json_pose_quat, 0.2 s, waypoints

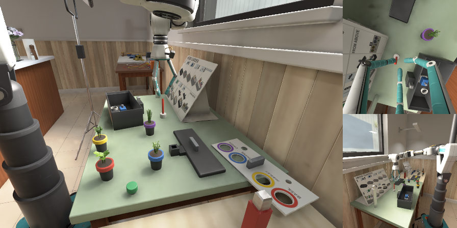R 530 -76 138, 0 0 -100, -87 50 0, 28, tips 0 -20 199, 18 10 200, -18 10 199. Base. Camera 140 -704 362, 53 74 -41, 82 -58 1
{"arm": {"position": [0.530, -0.076, 0.138], "rotation": [0.001, -0.501, 0.866, -0.001], "gripper": 0.028, "thumb": [0.000, -0.020, 0.199], "index": [0.018, 0.010, 0.200], "middle": [-0.018, 0.010, 0.199]}, "base": [0.000, 0.000, 0.000]}

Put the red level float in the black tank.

{"arm": {"position": [0.546, -0.060, 0.133], "thumb": [0.000, -0.021, 0.199], "middle": [-0.018, 0.011, 0.199]}}
